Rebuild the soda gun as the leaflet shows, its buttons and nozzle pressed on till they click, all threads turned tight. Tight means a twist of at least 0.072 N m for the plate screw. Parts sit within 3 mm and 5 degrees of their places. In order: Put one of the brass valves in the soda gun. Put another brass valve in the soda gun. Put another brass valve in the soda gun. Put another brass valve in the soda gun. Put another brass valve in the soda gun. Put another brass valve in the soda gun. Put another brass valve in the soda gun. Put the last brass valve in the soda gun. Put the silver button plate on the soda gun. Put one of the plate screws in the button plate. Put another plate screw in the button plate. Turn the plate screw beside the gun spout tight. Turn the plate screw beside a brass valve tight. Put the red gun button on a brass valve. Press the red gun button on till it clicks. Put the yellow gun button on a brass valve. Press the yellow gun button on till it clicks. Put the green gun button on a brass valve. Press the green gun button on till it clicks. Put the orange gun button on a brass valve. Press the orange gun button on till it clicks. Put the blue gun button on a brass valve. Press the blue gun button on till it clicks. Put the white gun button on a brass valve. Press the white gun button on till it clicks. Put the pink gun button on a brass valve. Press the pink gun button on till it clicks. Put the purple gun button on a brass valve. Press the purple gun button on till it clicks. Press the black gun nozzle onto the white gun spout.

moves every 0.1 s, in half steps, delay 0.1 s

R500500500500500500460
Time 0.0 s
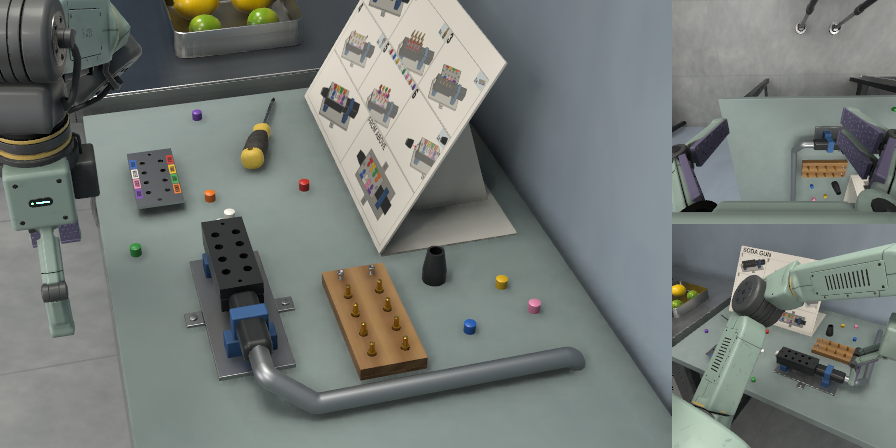C537 R439665445500600500477500597120e432647524

R512504512500500500460
R531510529500500500460e497508525
R554518551500500500460e494514543
R573522566500500500460e493518554
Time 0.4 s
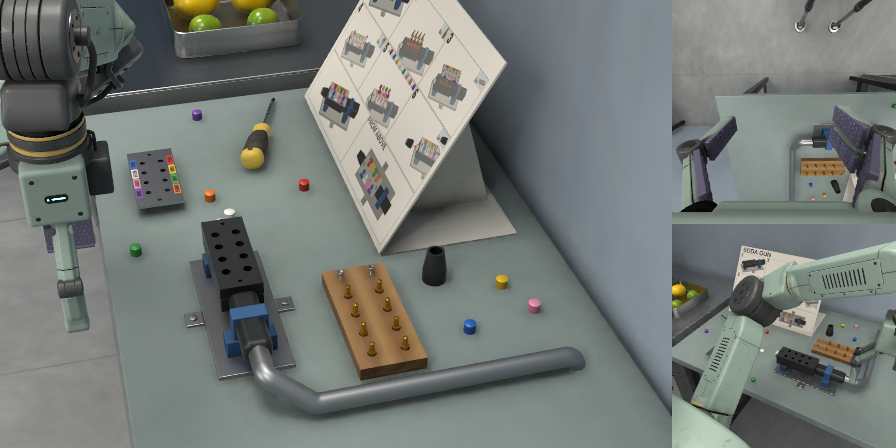C537 R443666449500600500477500597103e432648526

R581526574500500500460e492522556
R584526577500500500460e492522551
R583528579500500500460e492524547
R582526576501500498460e493522539
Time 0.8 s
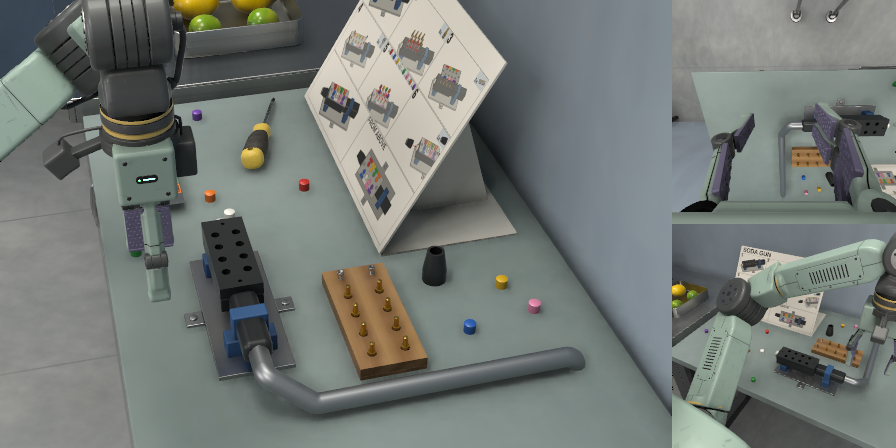C537 R459671464499600499477500597066e431652537

R584528577501500498460e495522535
R584526577501500498465e499520526
R582526576e502520521
R582526576e504520515
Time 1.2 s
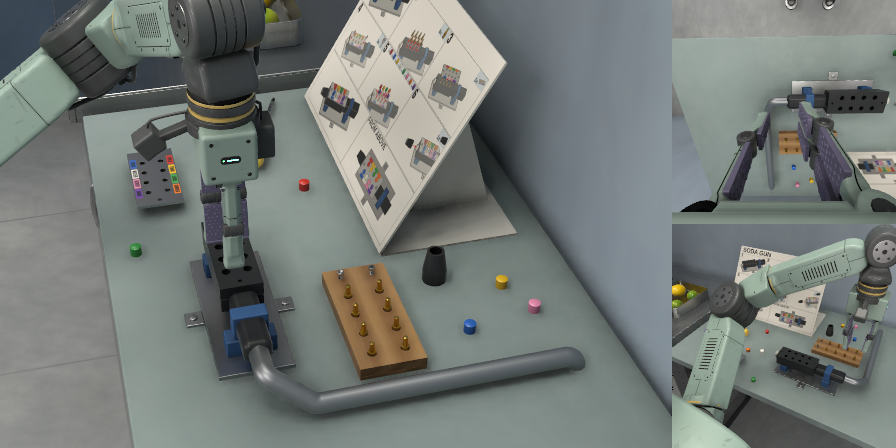C537 R476677479499600499477501597030e430657545

R584528577e506520511
R584528577e508518506
R583528575
R583528575
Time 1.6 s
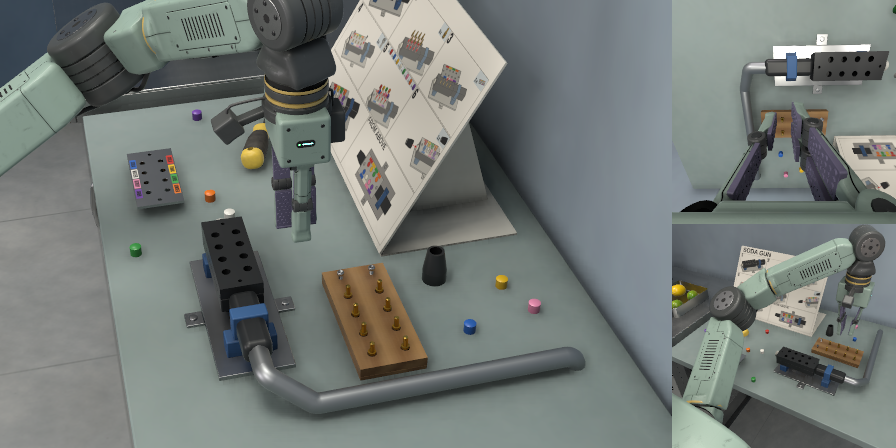C537 R493682495499600499477501597018e431661547

R580538571
R575552567503498499500
R564572557
R552588545
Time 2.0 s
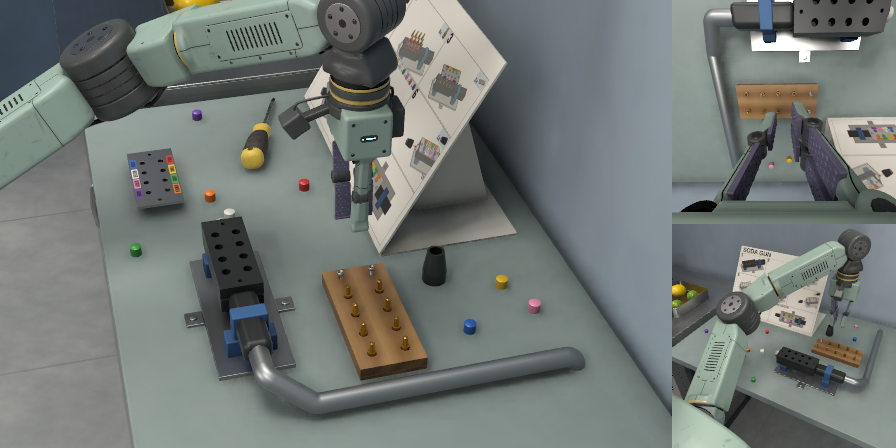C537 R508691510499600500476500597018e434666546

R537594530e503538519
R523590517e497526521
R510574507e493520521
R503554503
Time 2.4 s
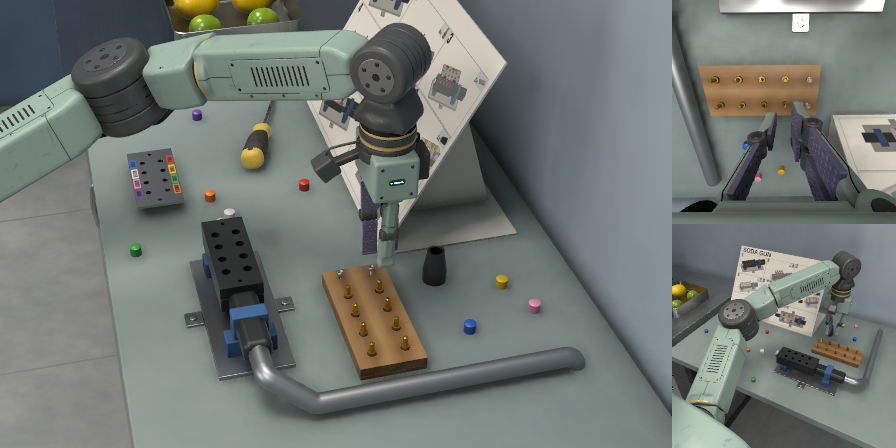C537 R515710515499600500476500597017e435673549

R502534501
R500514500
hold
hold
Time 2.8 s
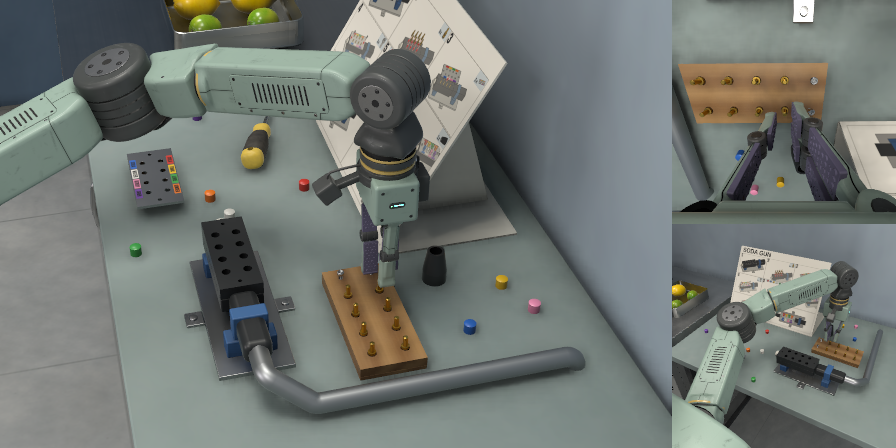C537 R515716516500600500476500597017e435676551

R500502500
R502508501
R502516501
R504518502
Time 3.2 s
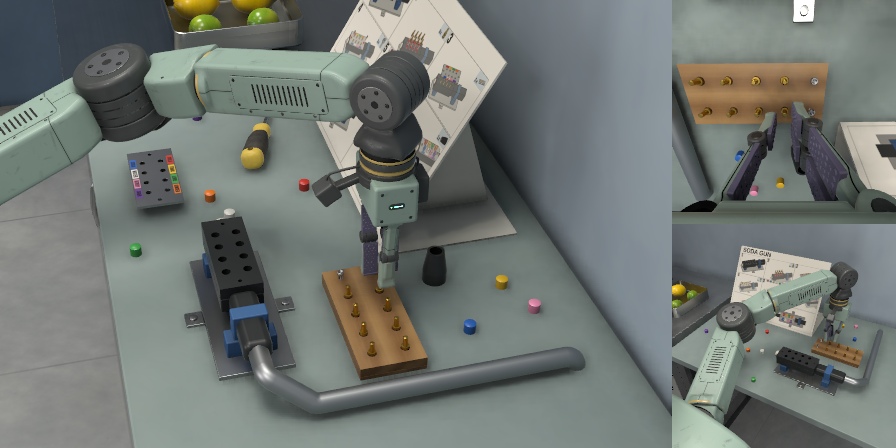C537 R515717516500600500476500597018e435676551

R502514501
R502508501
R500504500
hold
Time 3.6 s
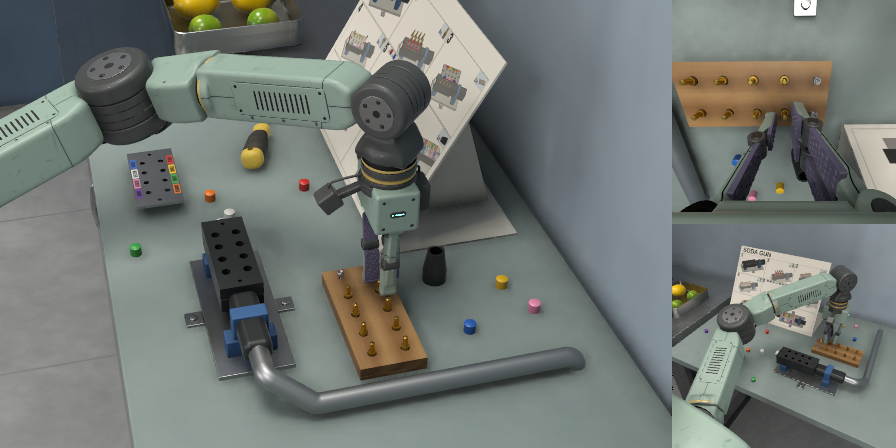C537 R515719516500600500476500597017e435678552

R500500500500500500482
hold
hold
hold
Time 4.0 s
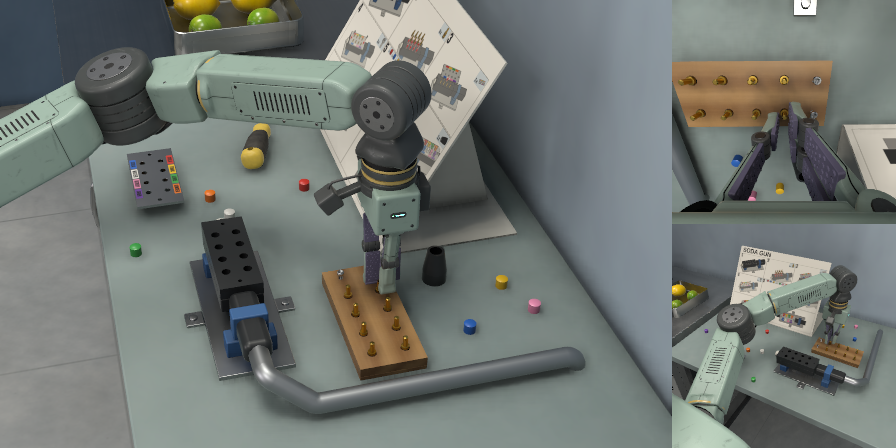C537 R515720516500600500476500597007e435678552

hold
hold
hold
hold
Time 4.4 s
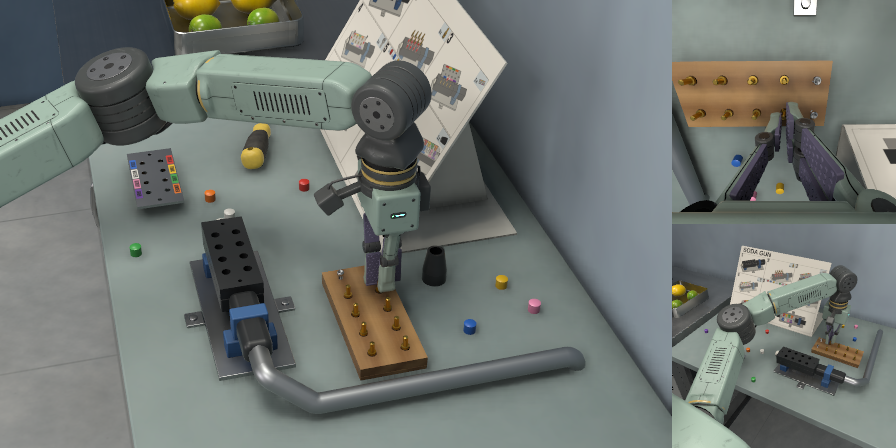C537 R515720516500600500476500597005e435678552

R500496500
R500476500
R496454500
R484440497
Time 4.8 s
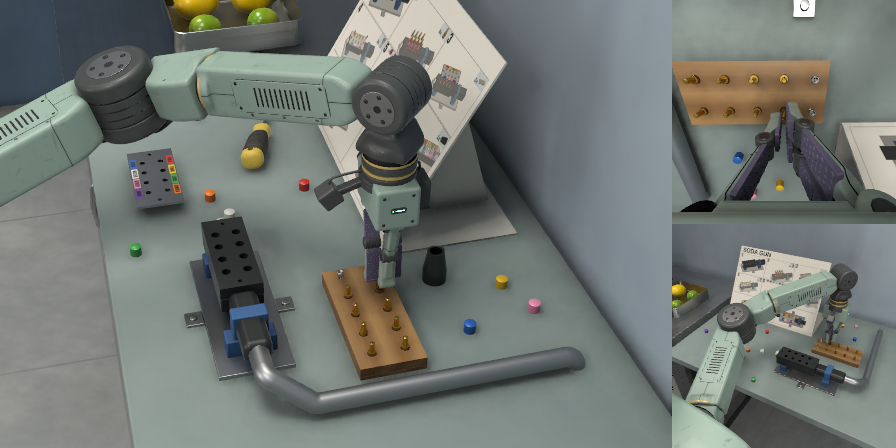C537 R515716516500600500476500597004e435677551

R467440496
R442446493
R421454491
R402464489
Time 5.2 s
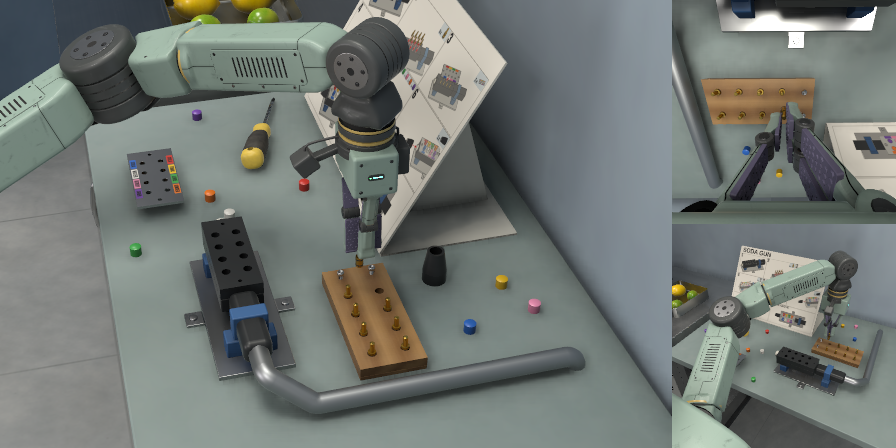C537 R507705515501600501476500597004e431671553

R396476488
R390482486499498502500
R394486487
R405494488
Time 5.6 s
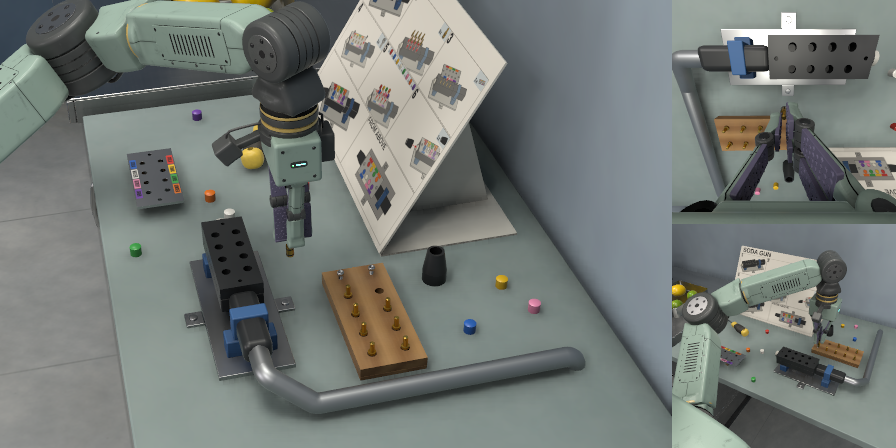C537 R486700512501600501475500597004e420668564

R417502489
R442514493
R465520495
R484516497
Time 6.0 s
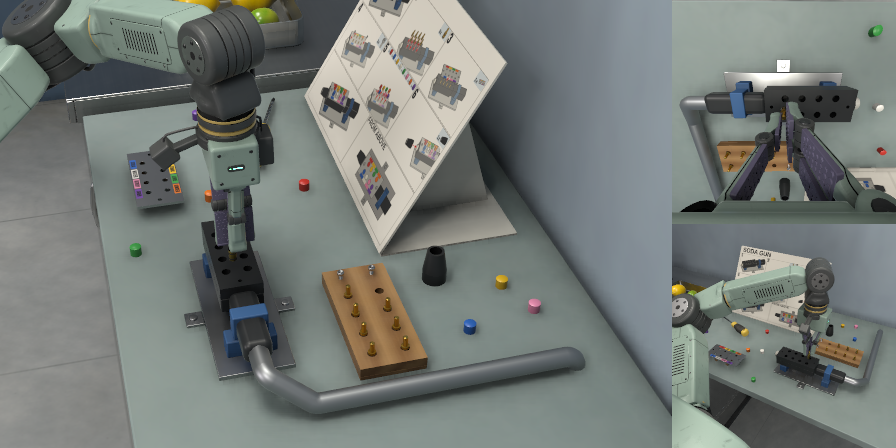C537 R471701511501600501475500597004e411667571

hold
hold
hold
R500502500
R500506500
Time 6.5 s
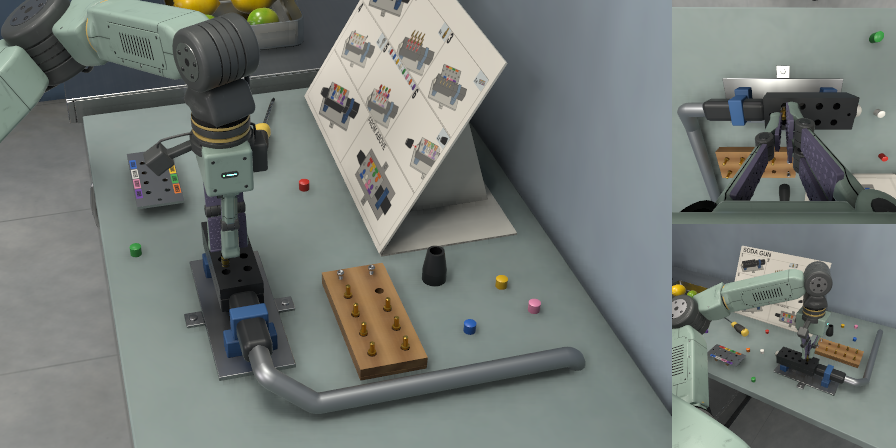C537 R470702510500600500475500597004e410668572

R499510502
R499512502
R499512502
R500512500
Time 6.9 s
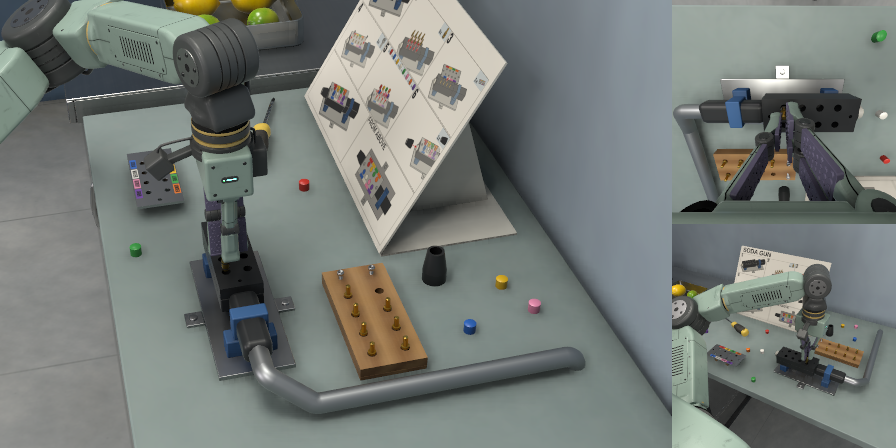C537 R469704510500600500475500597004e410669573

R502512501
R502512501
R500512500
R500512500
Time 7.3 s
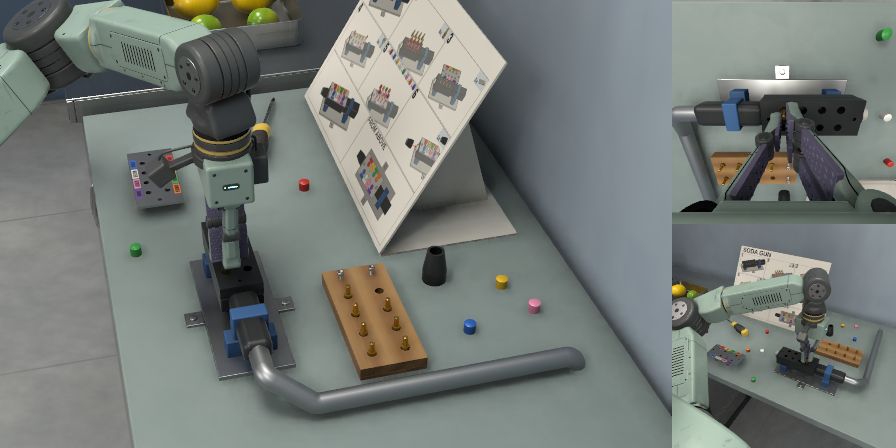C537 R470706511500600500475500597004e410671573

R500510500
R500508500
R500506500
R500504500
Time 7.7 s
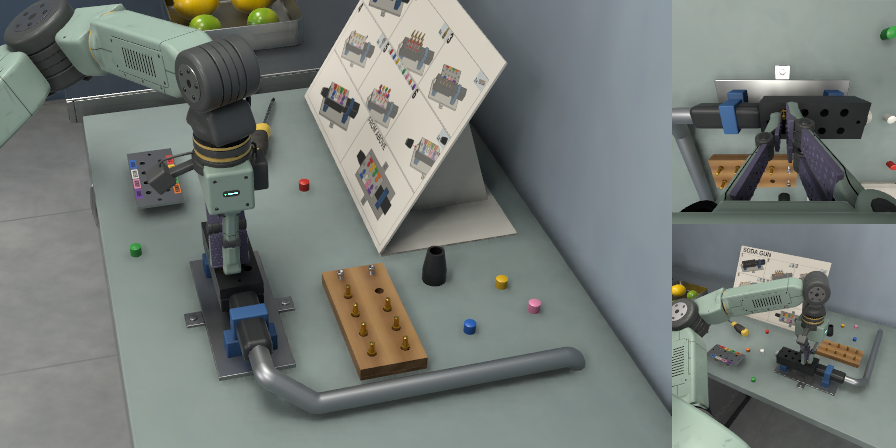C537 R470708510500600500475500597004e410672574

hold
hold
R500502500500500500510
R500502500500500500506
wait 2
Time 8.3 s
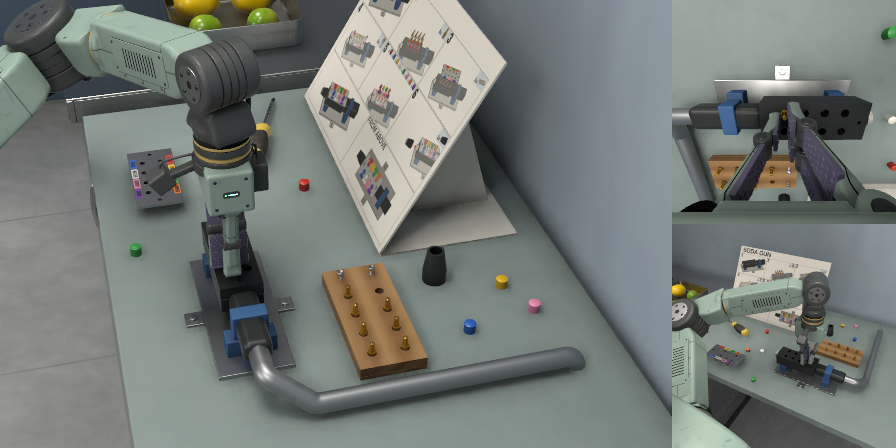C537 R470709510500600500475500597011e410672574

R500490500
R503474499
R521464498500500500506
R550470496
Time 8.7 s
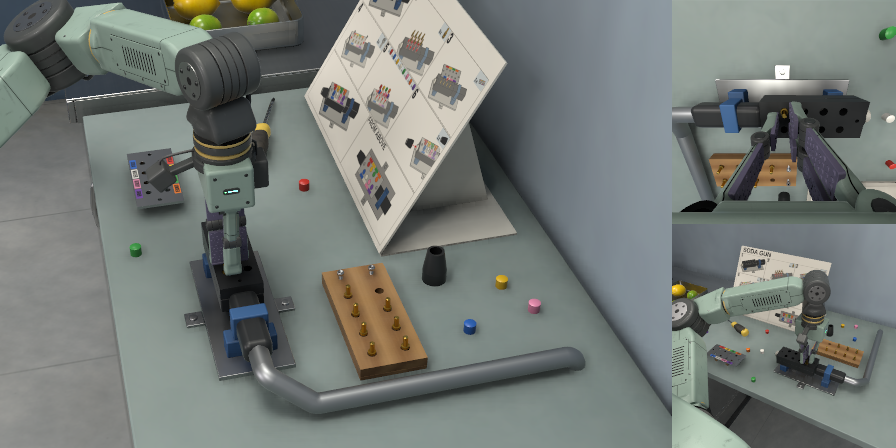C537 R470707510500600500475500597012e410671573

R579484494
R599496494
R606504493
R608510494
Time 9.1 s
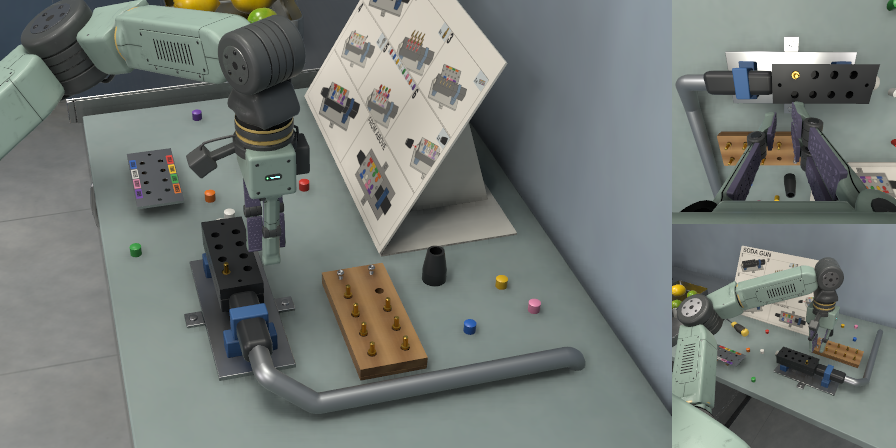C537 R484702510499600500475500597018e419669566

R606516493
R608524494
R597532493
R579540496
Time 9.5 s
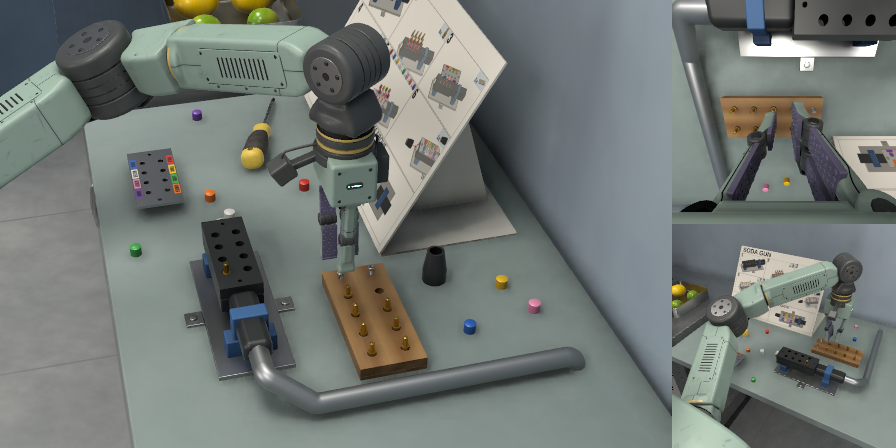C537 R505705508499600500475500597018e432671553

R554544496
R531542499
R513532499
hold
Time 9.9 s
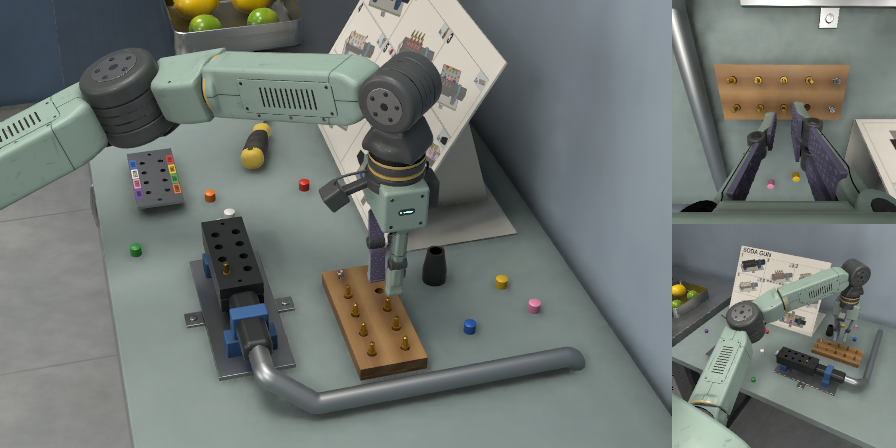C537 R517713507499600500475500597018e439675545

R500504500
hold
hold
R500510500
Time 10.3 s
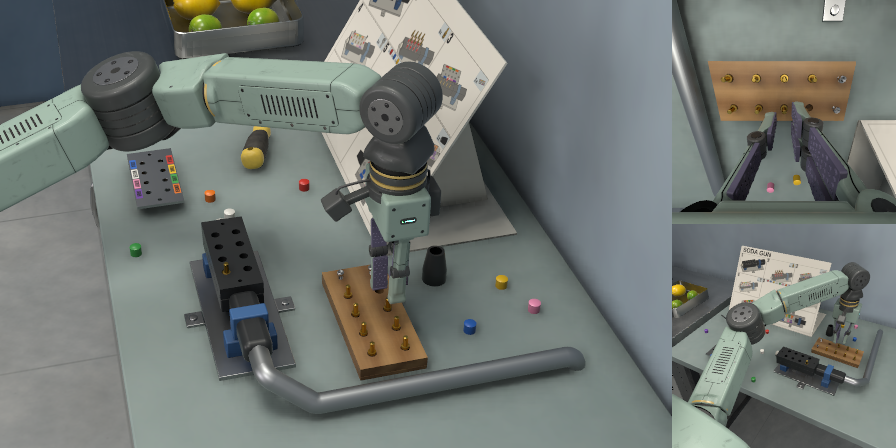C537 R518715508500600500475500597018e438676545

R500518500
R500520500
R500516500
R500512500
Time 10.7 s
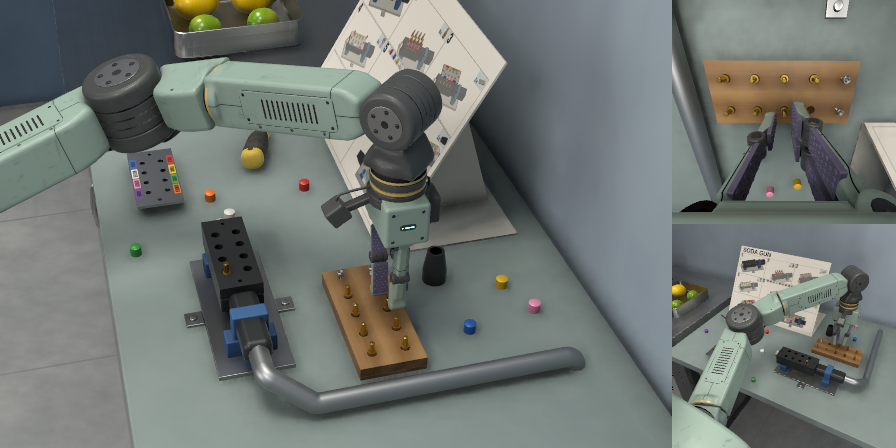C537 R518718508500600500475500597018e438677546

R500508500
hold
hold
R500500500500500500482
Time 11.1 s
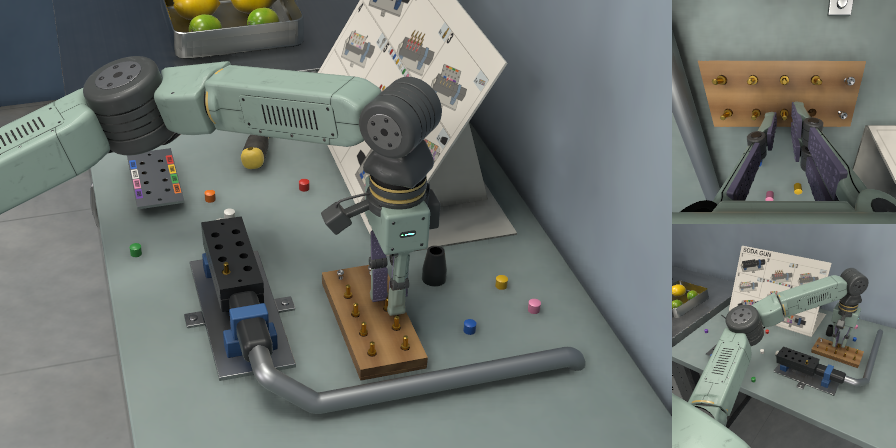C537 R518720508500600500475500597018e438678546

hold
hold
hold
hold
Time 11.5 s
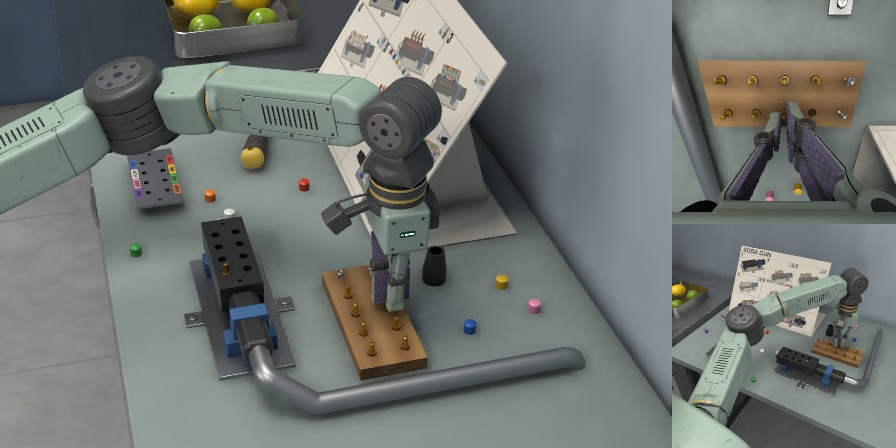C537 R518720508500600500475500597006e438678546

hold
hold
hold
R500494500
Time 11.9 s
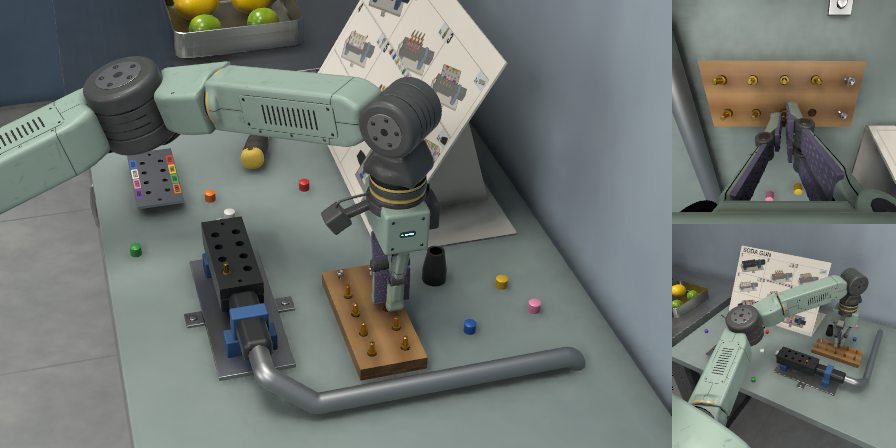C537 R518720508500600500475500597005e438678546

R500474500
R496450500
R479438502
R460436506
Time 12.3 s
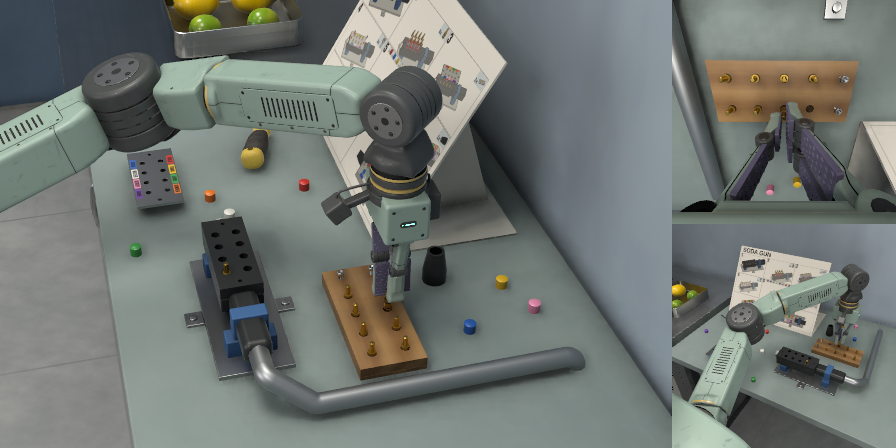C537 R517715508500600500475500597004e438676545

R430446514
R409456518
R394470520
R390478521
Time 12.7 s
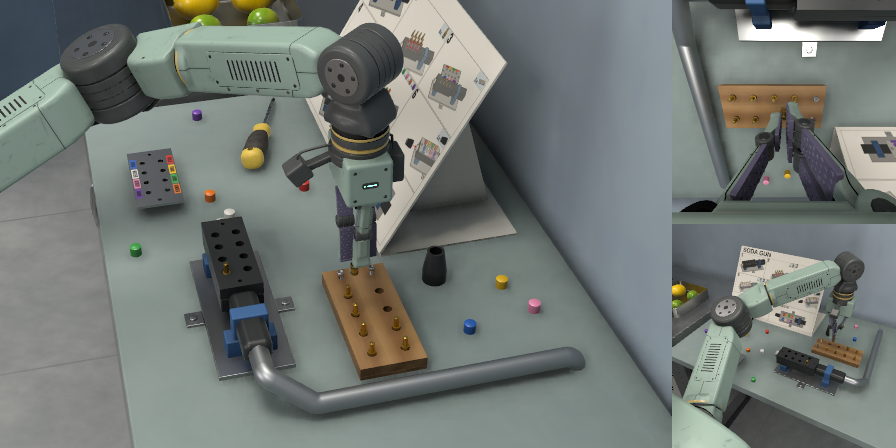C537 R505704510501600501475500597004e430670554

R387486522
R388488520
R395496519
R412504515
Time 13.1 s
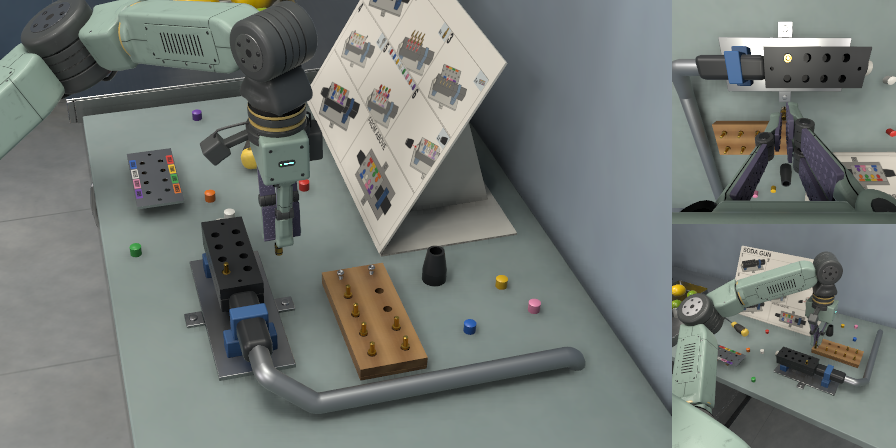C537 R482700514501600501475500597004e416668568

R438516511
R464522508
R483518503
hold
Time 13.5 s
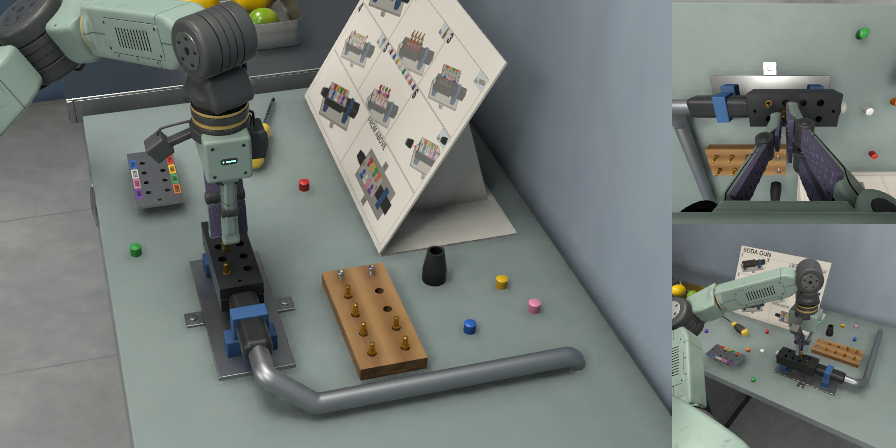C537 R469702516501600500475500597004e407670575

hold
hold
R500502500
R500506500
R502510501
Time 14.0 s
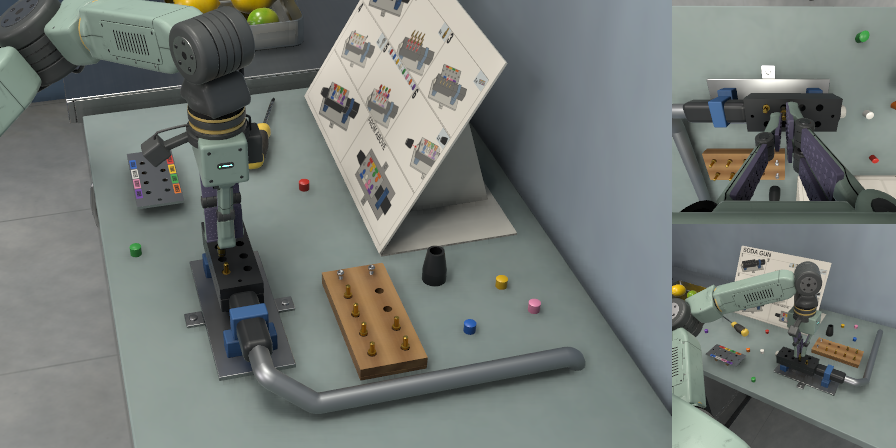C537 R468703516500600500475500597004e406671576

R502512501e497500503
R500512500
R498512499
R500514500
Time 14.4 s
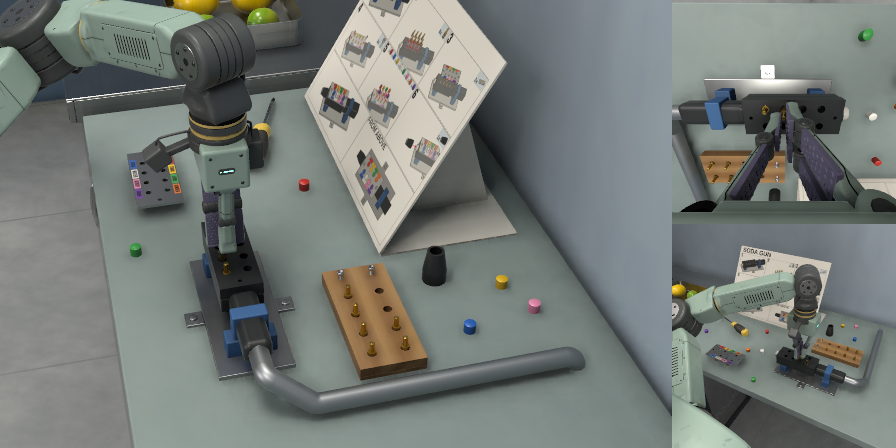C537 R468705517500600500475500597004e406671576

R500512500
R500510500
R500508500
R500506500
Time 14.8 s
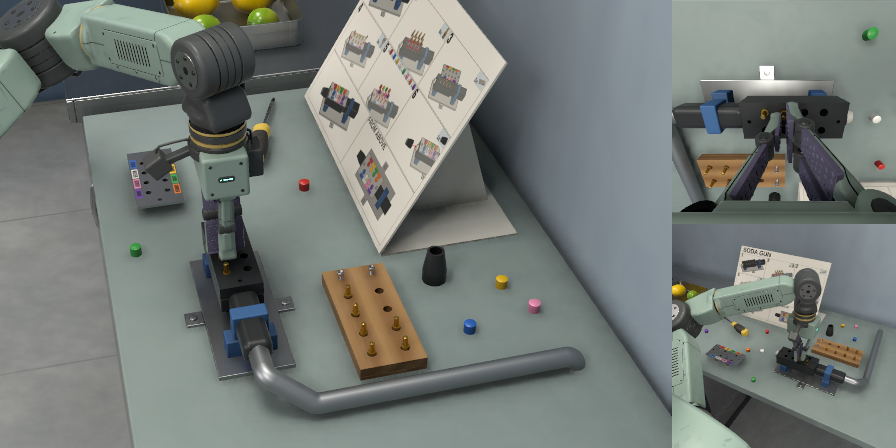C537 R468708516500600500475500597004e406672577

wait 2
R500500500
hold
R500500500500500500510
R500500500500500500506
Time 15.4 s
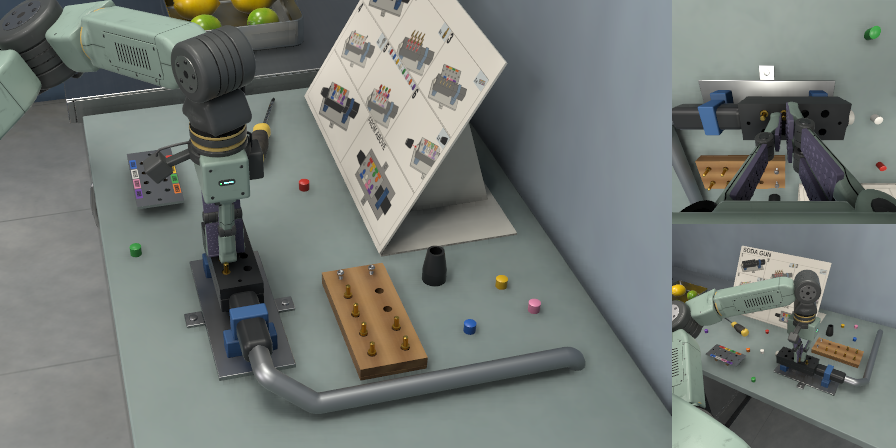C537 R468709516500600500475500597004e406673577

hold
hold
R502490501
R505470498
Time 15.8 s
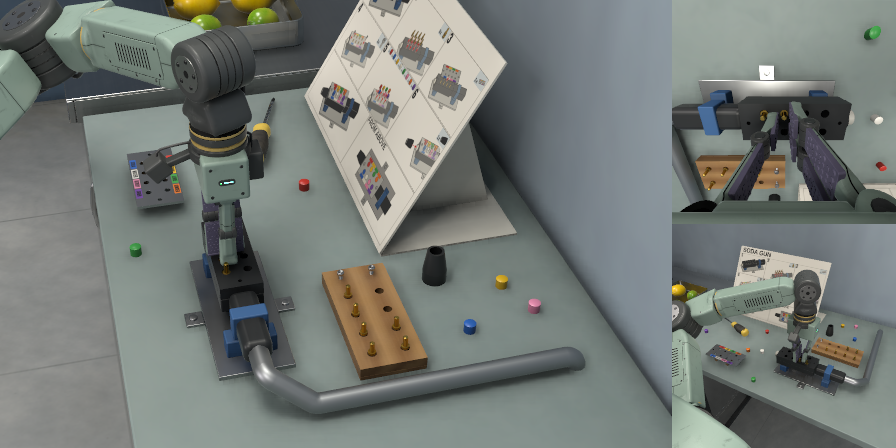C537 R468709516500600500475500597012e406673577

R526460490500500500506
R558466478
R587484471
R603498465
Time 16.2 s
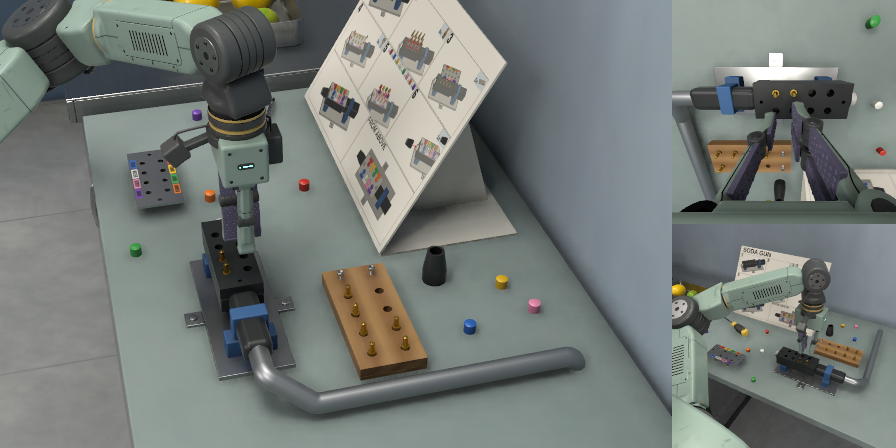C537 R476702514500600500475500597018e410669573

R611506462
R614510461
R611514462
R609520463
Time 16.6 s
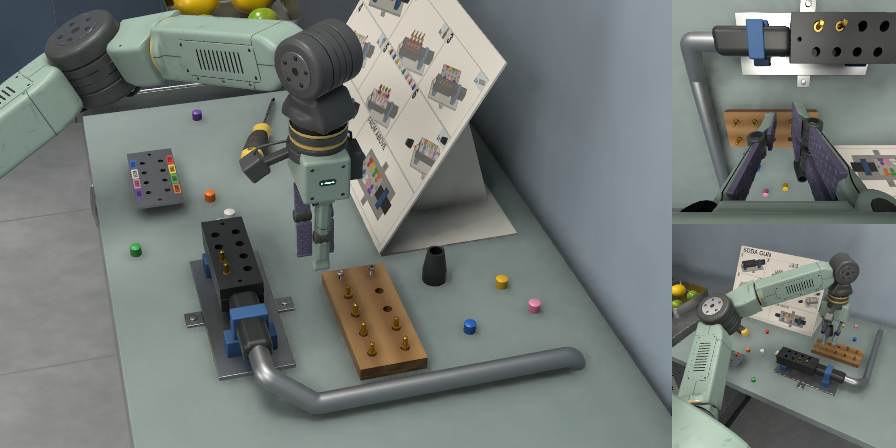C537 R498703506499600500475500597018e426669558

R599530466
R585542472
R561550481
R535550490
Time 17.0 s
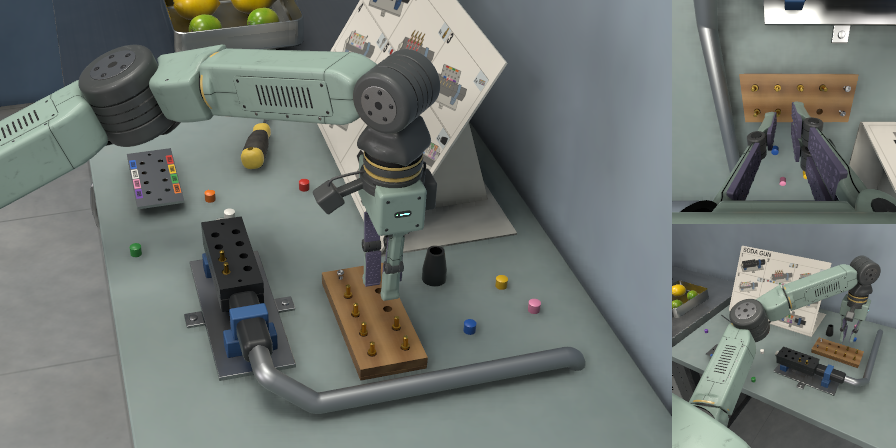C537 R517709500499600500475500597018e439672541

R515536496
hold
hold
R500500500
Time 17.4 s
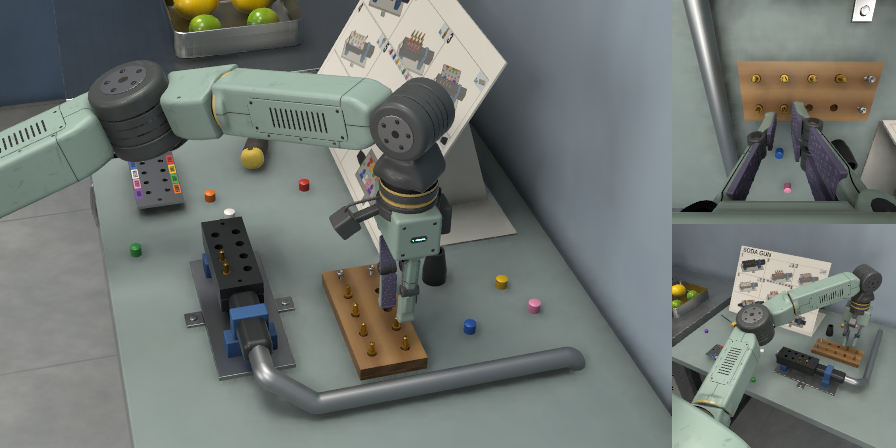C537 R520715499500600500475500597018e442675539

hold
R500506500
R500514500
R500520500
R500520500
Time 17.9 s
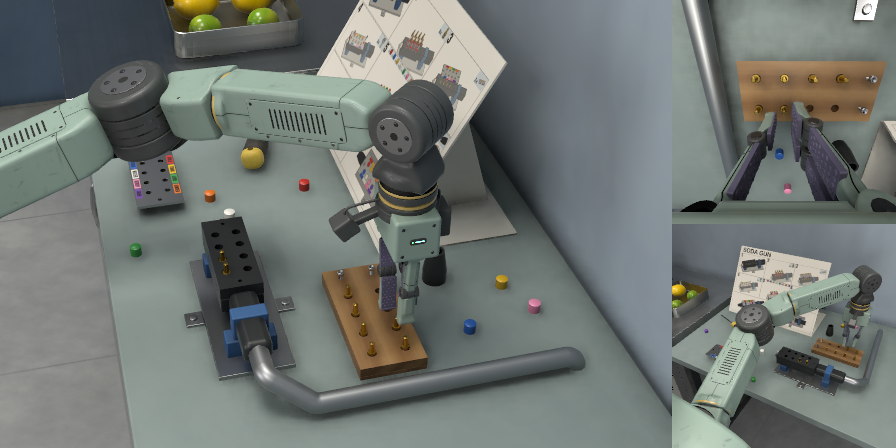C537 R520716499500600500475500597018e442676539

R500514500
R500508500
R500504500
hold
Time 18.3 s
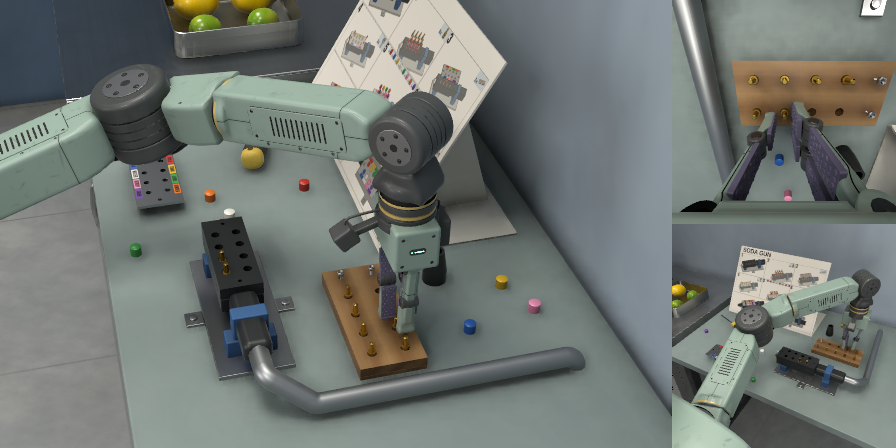C537 R520719499500600500475500597018e442677540

hold
R500500500500500500482
hold
hold
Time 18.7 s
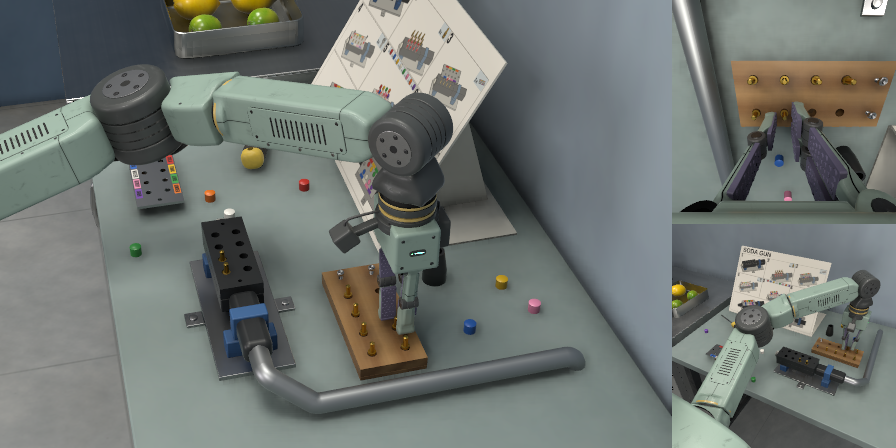C537 R520720499500600500475500597016e442678540

hold
hold
hold
hold
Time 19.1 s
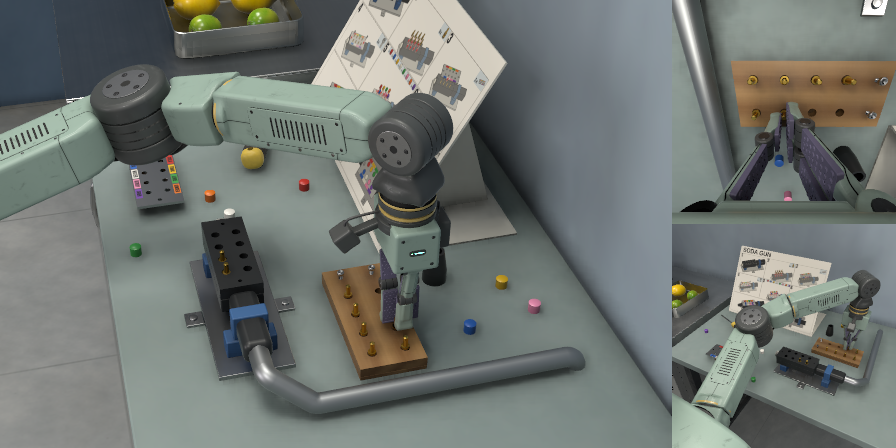C537 R520720499500600500475500597005e442678540

hold
R500486500
R500464500
R489444504
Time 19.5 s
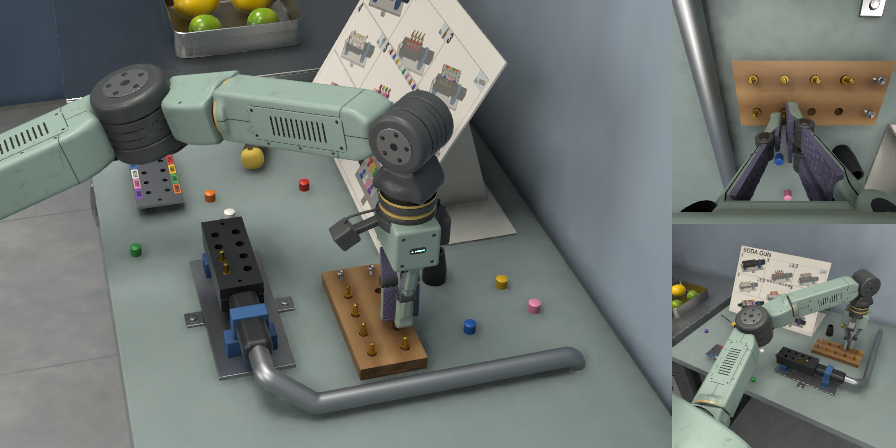C537 R520718499500600500475500597004e442677540

R474436510
R453440522
R431450532
R412464539
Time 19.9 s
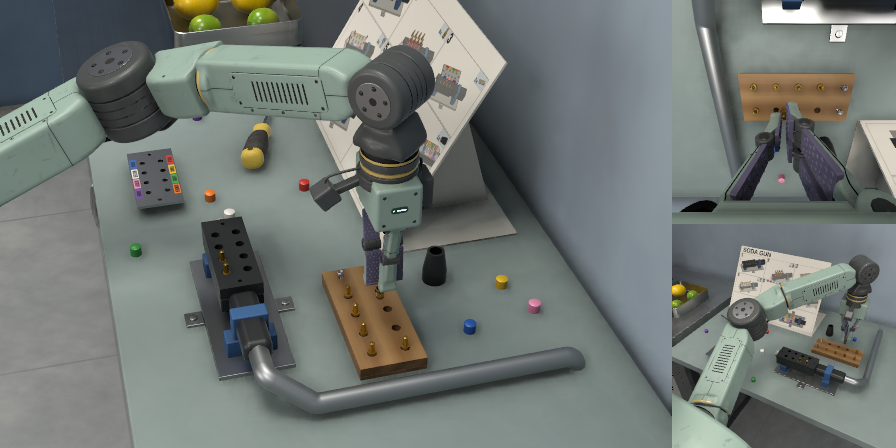C537 R513706502501600501475500597004e438671543

R402474541
R399482544
R399486544
R399490544
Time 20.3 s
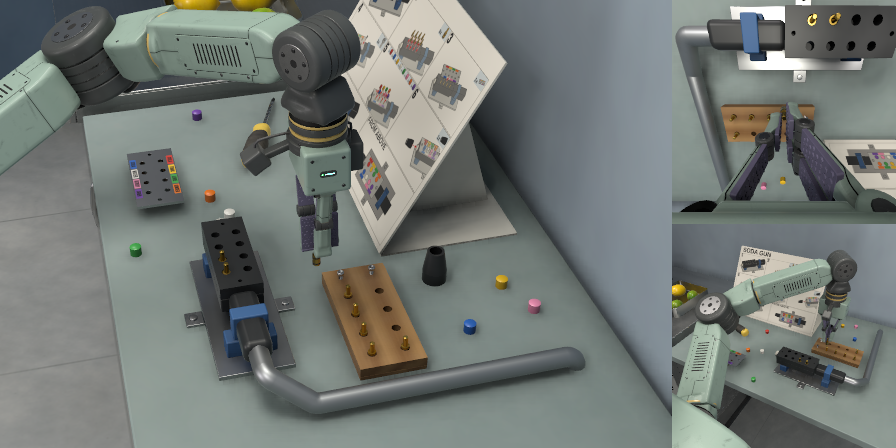C537 R493701510501600501475500597004e425668559

R401492543
R404498542
R415504538
R437514528
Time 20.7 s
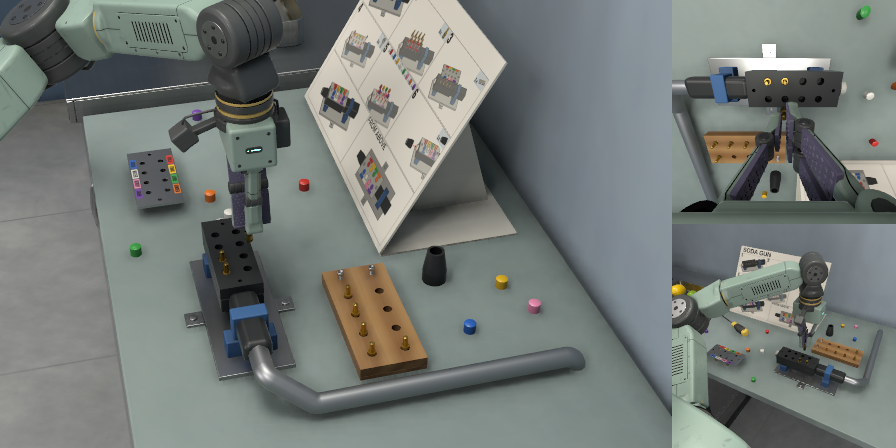C537 R474699519501600501475500597004e410668573

R459524517e459502523
R479524508e470494513
Re485492504
hold
